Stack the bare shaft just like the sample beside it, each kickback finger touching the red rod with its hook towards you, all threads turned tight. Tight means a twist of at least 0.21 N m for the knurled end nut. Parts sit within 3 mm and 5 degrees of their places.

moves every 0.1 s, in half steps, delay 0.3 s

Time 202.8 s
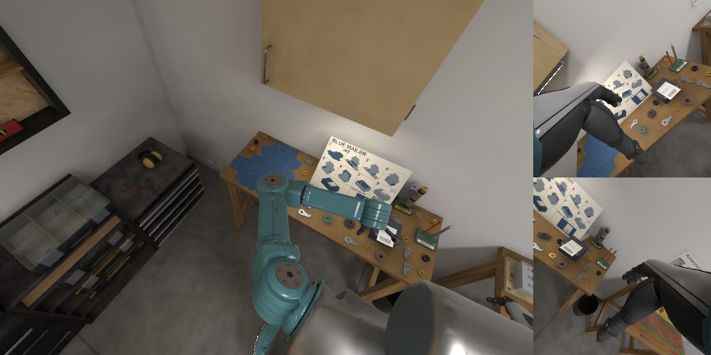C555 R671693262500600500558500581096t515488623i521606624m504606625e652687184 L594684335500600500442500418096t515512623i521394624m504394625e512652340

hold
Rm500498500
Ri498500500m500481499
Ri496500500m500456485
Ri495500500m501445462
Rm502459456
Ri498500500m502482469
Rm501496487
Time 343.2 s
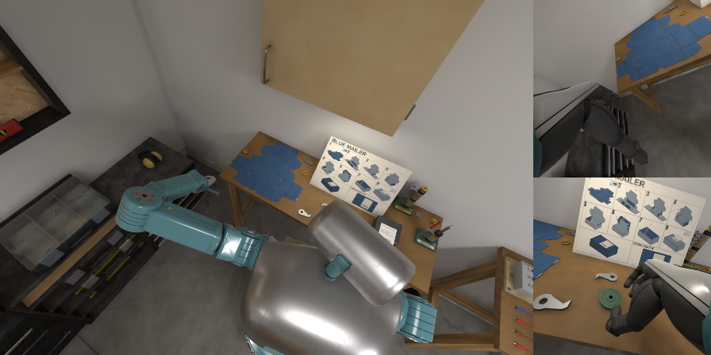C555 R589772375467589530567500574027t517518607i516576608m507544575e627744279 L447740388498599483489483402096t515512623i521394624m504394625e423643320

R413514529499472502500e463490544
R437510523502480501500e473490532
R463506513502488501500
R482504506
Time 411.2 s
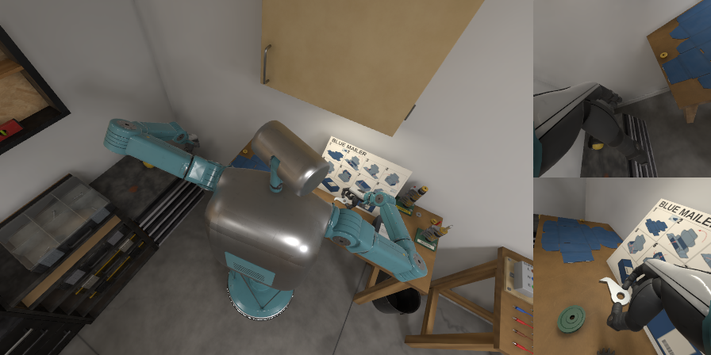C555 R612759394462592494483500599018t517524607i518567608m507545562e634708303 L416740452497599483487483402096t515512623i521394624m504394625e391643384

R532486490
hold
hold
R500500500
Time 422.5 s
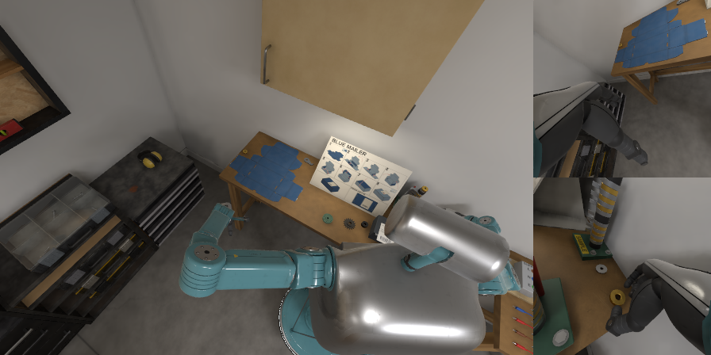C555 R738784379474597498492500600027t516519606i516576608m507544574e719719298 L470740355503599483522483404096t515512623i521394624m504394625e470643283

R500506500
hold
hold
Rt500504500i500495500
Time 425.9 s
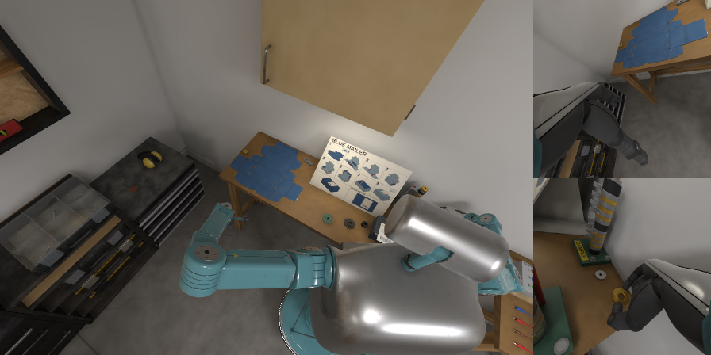C555 R736776379475597498492500600017t517524607i517567608m507545563e721717295 L470740356503599483522483404096t515512623i521394624m504394625e470643283

R474396453t500510496i502488495e508466439
R475406445i502488494e495490440
R474420441
R477444446498502501500
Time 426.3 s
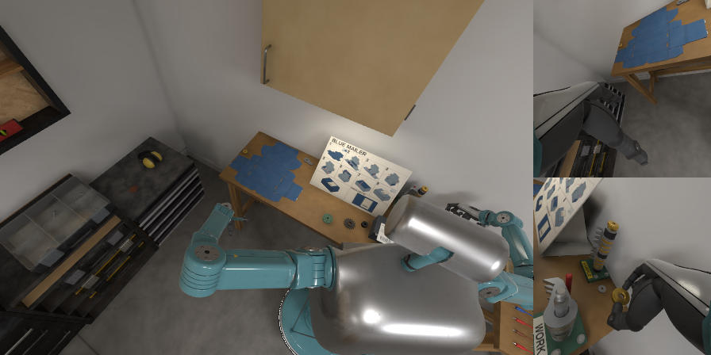C555 R732753371475597499493499600017t517525607i517567608m507545563e728704281 L470740355503599483522483404096t515512623i521394624m504394625e470643283

R484468458
R489486474
R494494485t500509496i502489495
Rt500505497i501493497
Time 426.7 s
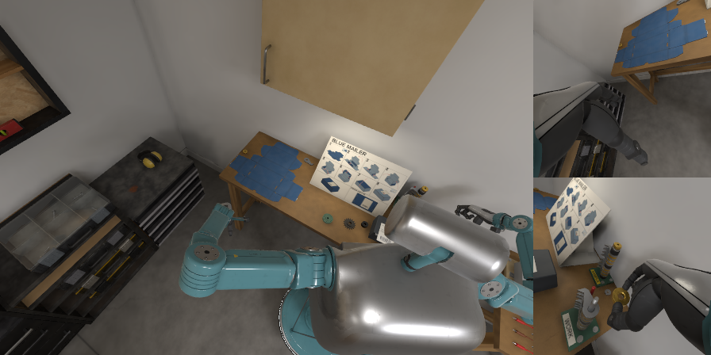C555 R726738360475597499494499600017t517525607i517567608m507545563e726704269 L470740355503599483522483404096t515512623i521394624m504394625e470643283

Rt500504498i501494498
hold
hold
hold
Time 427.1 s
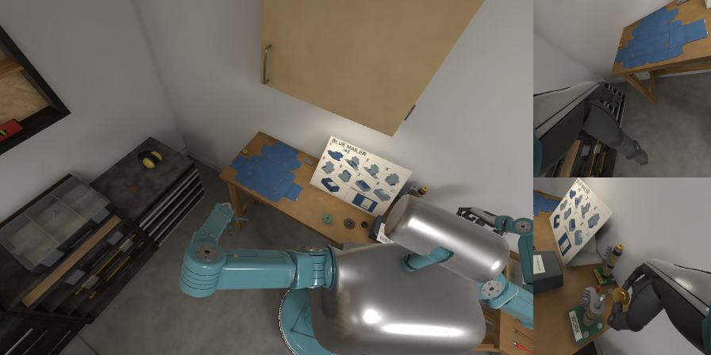C555 R725736357474597499494500600017t517525607i517567608m507545563e724706266 L470740355503599483522483404096t515512623i521394624m504394625e470643283

R477508497
R458516492
R465524493
R482530497i501493497
R493530500
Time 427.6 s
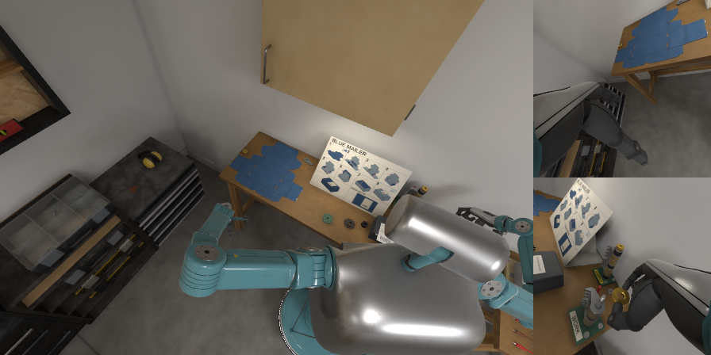C555 R723737357474597499494500600017t517525607i517567608m507545563e724706265 L470740355503599483522483404096t515512623i521394624m504394625e470643283

R499528498
R500528500
R500530500
R500534500
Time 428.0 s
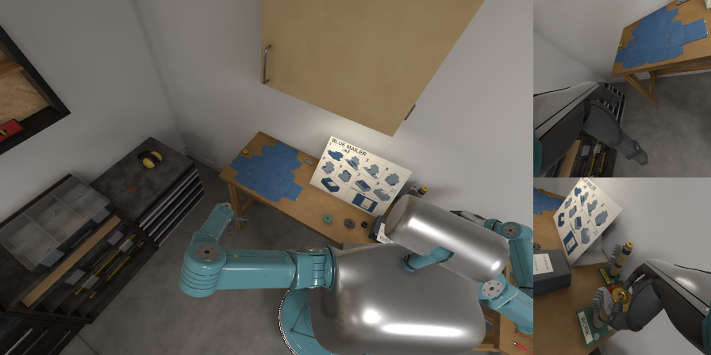C555 R718743356474597499494500600017t517525607i517567608m507545563e721709263 L470740355503599483522483404096t515512623i521394624m504394625e470643283

R500536500
R500522500
hold
hold
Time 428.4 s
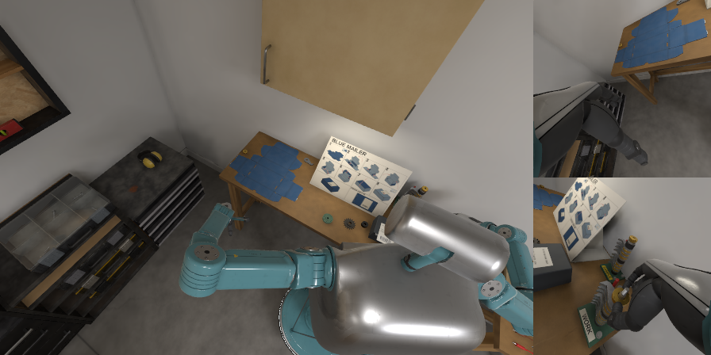C555 R718750356474597499494500600017t517524607i517567608m507545563e720711263 L470740355503599483522483404096t515512623i521394624m504394625e470643283

hold
Rt500502499i501497499
Rt500499500i500499500
Ri500501500
Rt500498500i500502500
Rt500498500i500502500
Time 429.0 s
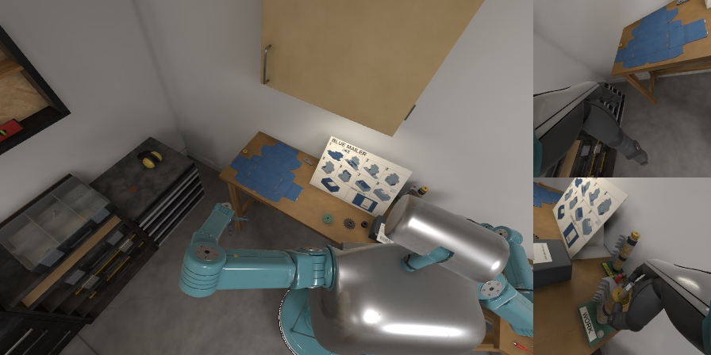C555 R718753356474597499494500600017t517524607i517567608m507545563e720712262 L470740355503599483522483404096t515512623i521394624m504394625e470643283

Rt499497500i499503499
Rt499495499i499506499m500499504
Rt499497499m500499506
Rm500500506
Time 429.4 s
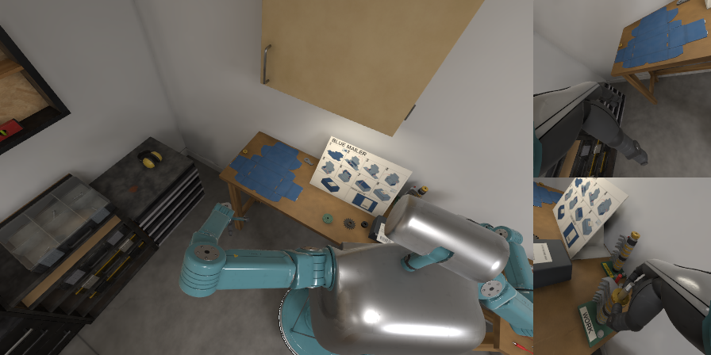C555 R718753356474597499494500600020t517522607i517570608m507545563e720712262 L470740355503599483522483404096t515512623i521394624m504394625e470643283

Rm500500506
Rm500500505
Rm500499504
R512494500
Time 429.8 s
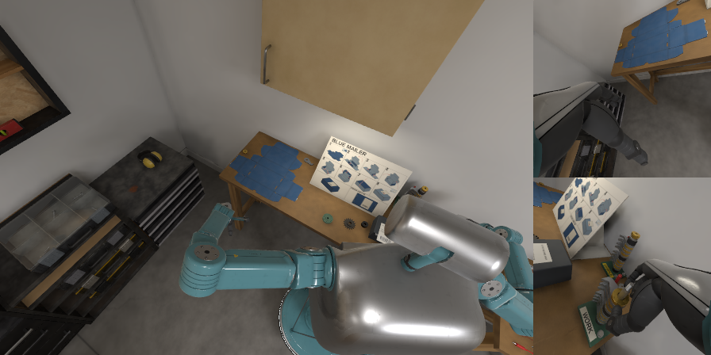C555 R718752356474597499494500600027t516518606i516575607m507544568e720712262 L470740355503599483522483404096t515512623i521394624m504394625e470643283

R529484502
R534474503
R527466503m500500501
R517448501
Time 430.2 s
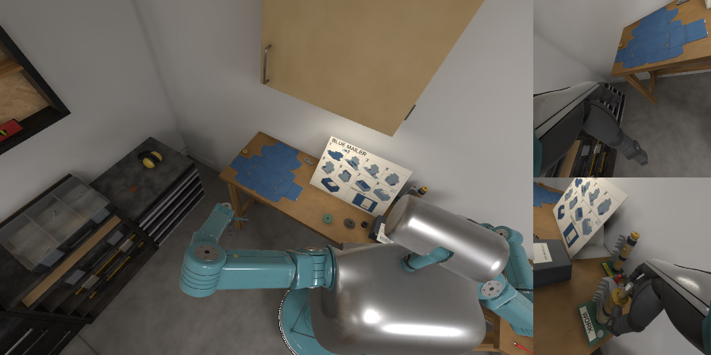C555 R719752356474597499494500600026t516518606i516576607m507543573e720711263 L470740355503599483522483404096t515512623i521394624m504394625e470643283

R506428499e516474507
R500426500e516472507
R498438501
R500460500
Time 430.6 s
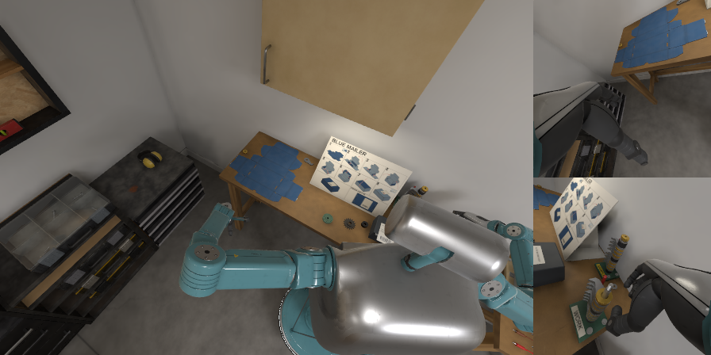C555 R725744356474597499494500600026t516518606i516576607m507543574e722709265 L470740355503599483522483404096t515512623i521394624m504394625e470643283

hold
hold
R500500500
hold
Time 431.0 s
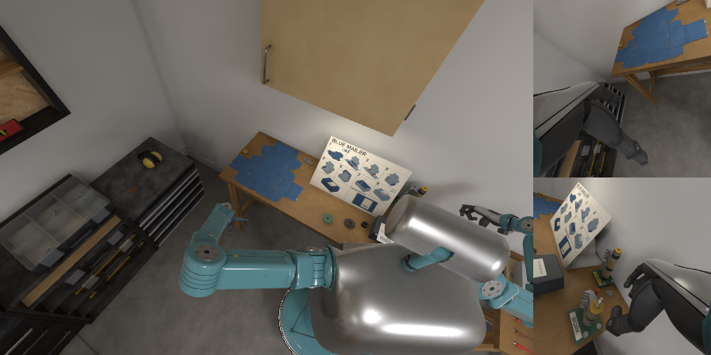C555 R725731356474597499494500600026t516518606i516576607m507543574e725704266 L470740355503599483522483404096t515512623i521394624m504394625e470643283

B501502500
B502507500
B504514500
B506521500
B508528500
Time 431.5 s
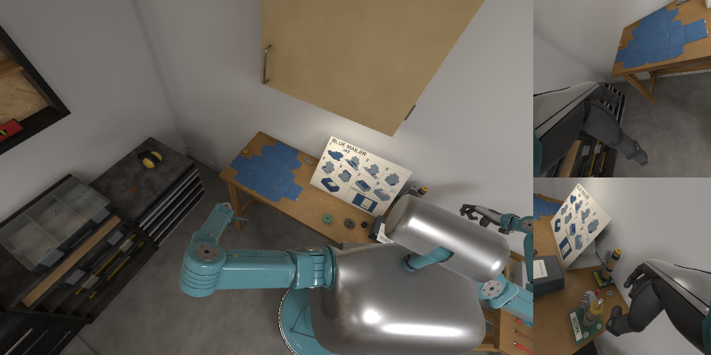C555 R725731356474597499494500600026t516518606i516576607m507543574e724704266 L469739356503599483522483404096t515512623i521394624m504394625e470643284

B510534500
B512540501
B514546501
B515551500
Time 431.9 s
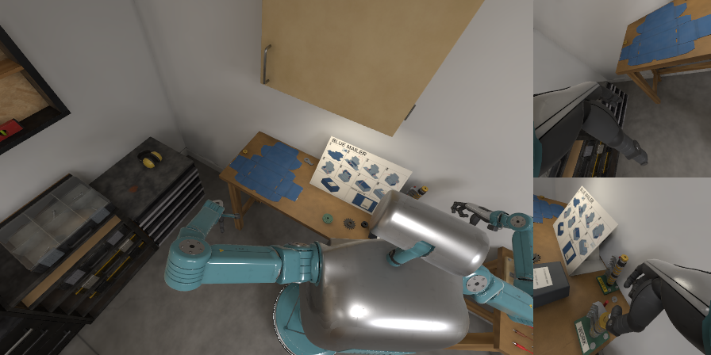C555 R714731360474597499494500600026t516518606i516576607m507543574e716704269 L459739359503599483522483404096t515512623i521394624m504394625e461643286

B516554500
B517558501
B518561501
B519564500
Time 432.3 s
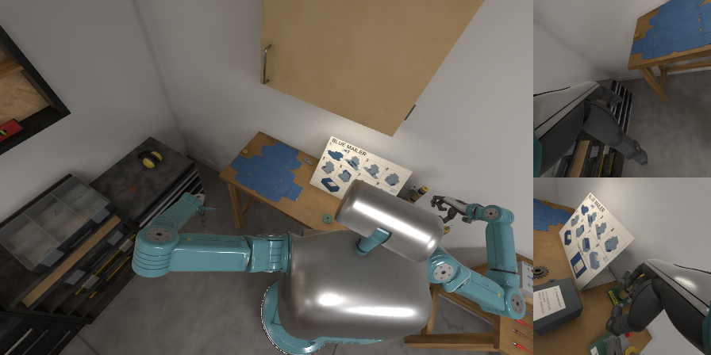C555 R693731367474597499494500600026t516518606i516576607m507543574e696704276 L438740366503599483522483404096t515512623i521394624m504394625e441643293

B520565500
B520566501
B519566501
B519565500
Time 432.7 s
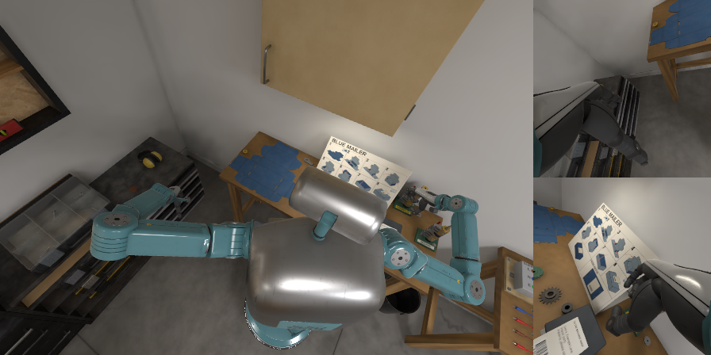C555 R665731377474597499494500600026t516518606i516576607m507543574e669704286 L410740376503599483522483404096t515512623i521394624m504394625e414643302

B519564500
B518562501
B517558501
B516554501
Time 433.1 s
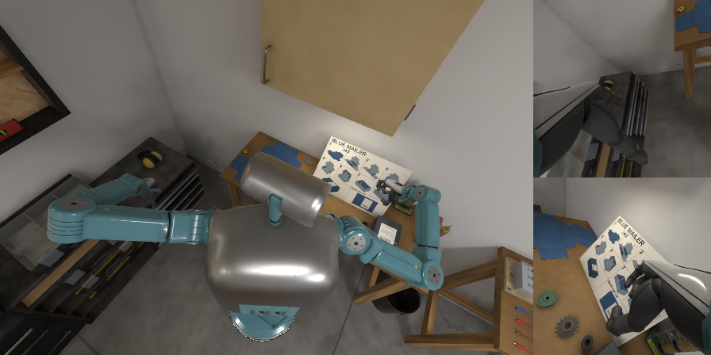C555 R636731387474597499494500600026t516518606i516576607m507543574e639704296 L380740385503599483522483404096t515512623i521394624m504394625e385643312

B515550500
B514546500
B512540500
B510534500
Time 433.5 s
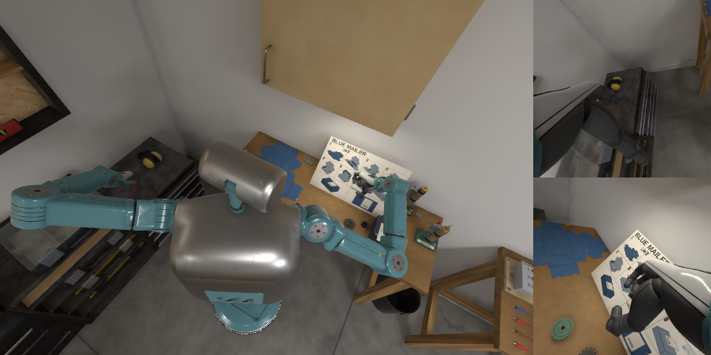C555 R610731396474597498493500600026t516518606i516576607m507543574e613704305 L355740394504599483522483404096t515512623i521394624m504394625e358643321

B508527500
B506521501
B504514501
B502507500
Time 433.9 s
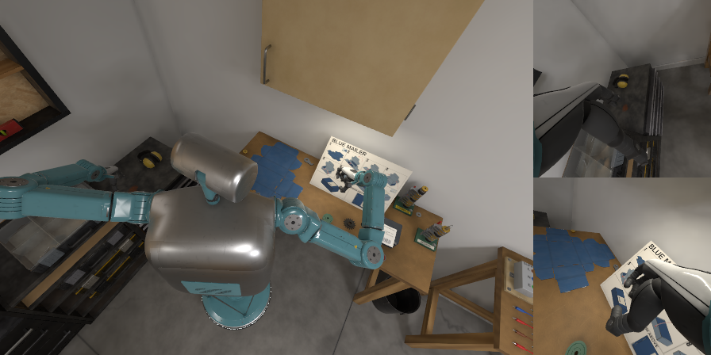C555 R593731402474597498493500600026t516518606i516576607m507543574e595704311 L338740400504599483522483404096t515512623i521394624m504394625e340643327

hold
hold
hold
hold
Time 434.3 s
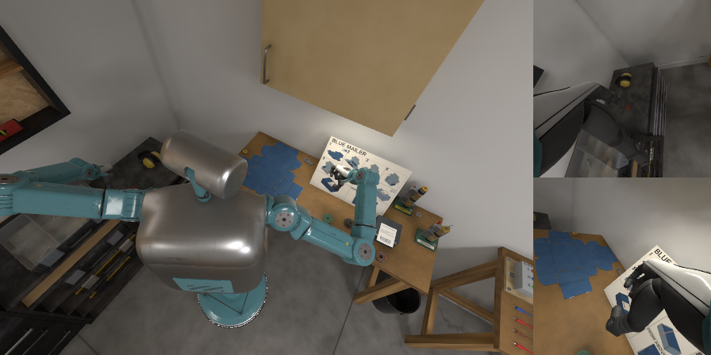C555 R587731404474597498493500600026t516518606i516576607m507543574e588704314 L332740401504599483522483404096t515512623i521394624m504394625e333643329

R498502504500502500500
R496514525501510502500
R491530552500522504500
R477544576499534505500
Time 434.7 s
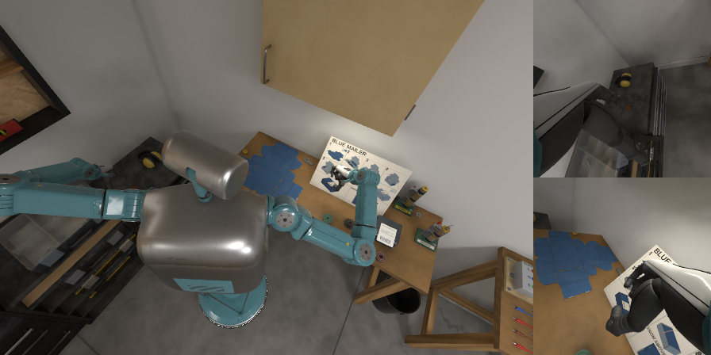C555 R588731404474597499494500600026t516518606i516576607m507543574e588704314 L333740401504599483522483404096t515512623i521394624m504394625e334643329

R461554588501542506500
R447558589504544507500
R442556583504542507500
R444552574504540507500e504506567
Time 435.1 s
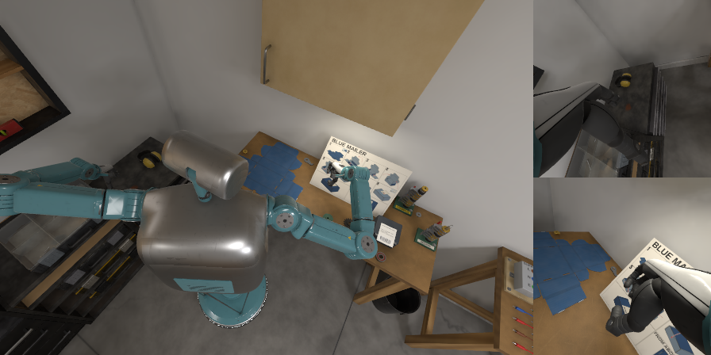C555 R584738416471596503512501599026t516518606i516576607m507543574e590703318 L333740401503599483522483404096t515512623i521394624m504394625e334643329

R447550568506538506500e481556562
R445550569506538506500e453598562
R445556581506542506500
R451562591506546506500
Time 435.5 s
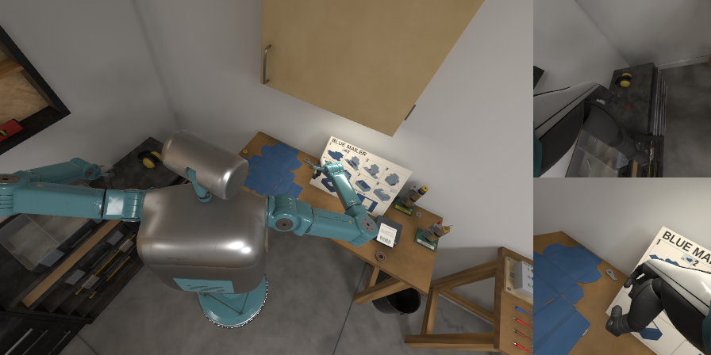C555 R573750433469594513541501591026t516518606i516576607m507543574e593700331 L333740401503599483522483404096t515512623i521394624m504394625e333643329

R467568598506546506500
R488568602506546503500
R512564600506546503500
R529556590506542503500
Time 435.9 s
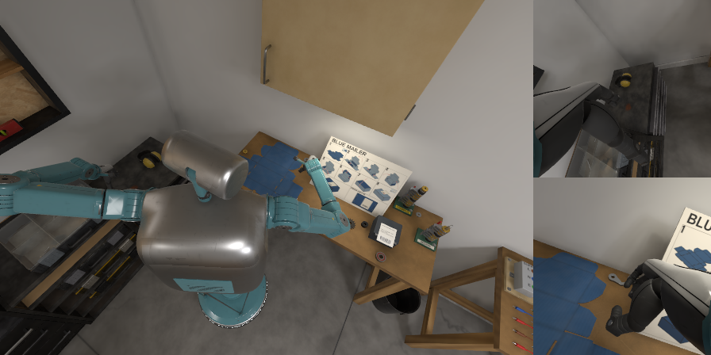C555 R562762451470592526567501574026t516518606i516576607m507543574e579722347 L333740401503599483522483404096t515512623i521394624m504394625e333643329

R532542567505532501500
R528528544504524500500
R520514526504516500500
R510506513
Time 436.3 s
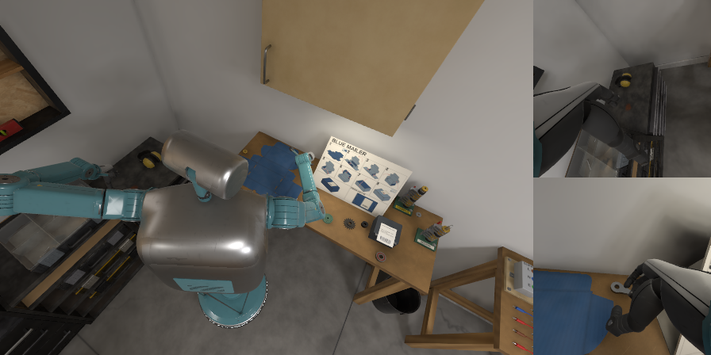C555 R566775472477590537587501550026t516518606i516576607m507543574e560731366 L333740401503599483522483404096t515512623i521394624m504394625e333643329

hold
hold
hold
hold
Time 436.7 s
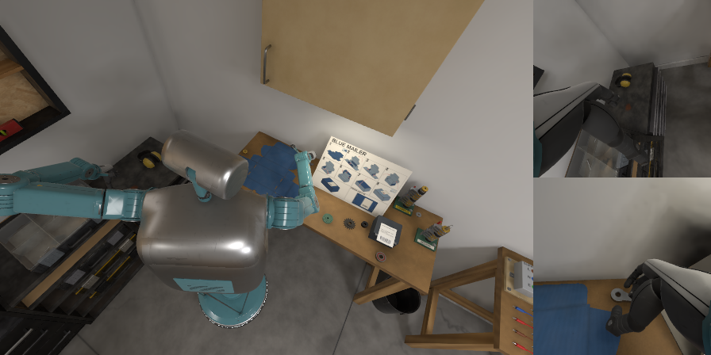C555 R570778477481589541591500542026t516518606i516576607m507543574e555730373 L333740401503599483522483404096t515512623i521394624m504394625e333643329

hold
hold
hold
R503500501
R504500500
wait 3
R512516509500502500500
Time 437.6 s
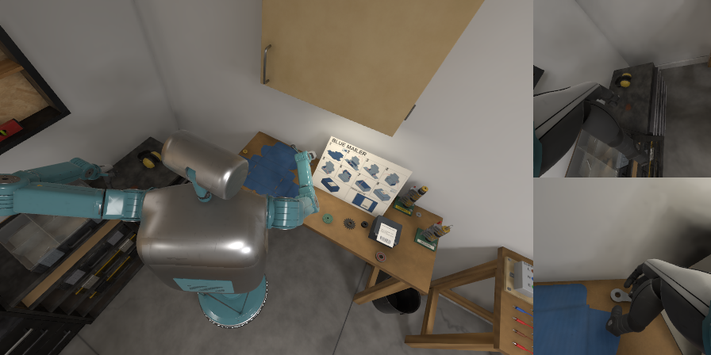C555 R570778477481589541591500542026t516518606i516576607m507543574e555730373 L333740401503599483522483404096t515512623i521394624m504394625e333643329

R523532519
R524538521
R519538517
R512534509
